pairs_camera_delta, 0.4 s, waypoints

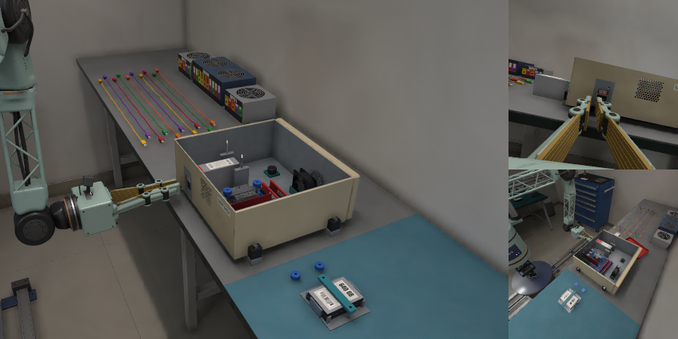R -228 51 1175, 87 -22 44, 49 41 -77, 12. Base. Camera 1512, 5 -85 -52

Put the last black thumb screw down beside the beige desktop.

position x=-2 y=+21 z=+17 rotation rx=+3.4 ry=-1.4 rz=+1.6 grip=-5
